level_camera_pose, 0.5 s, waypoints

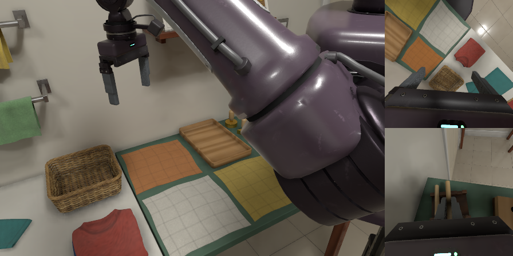R 364 600 1191, 47 77 43, 67 1 -74, 11. L -156 243 603, 0 100 0, -45 0 -89, 110. Base. Camera 648, -2 51 86, 100 4 0
R591650548547577543567501426011 L461561401500600500455500411110 B500500500

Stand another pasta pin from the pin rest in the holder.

R593640542535586537552515416000
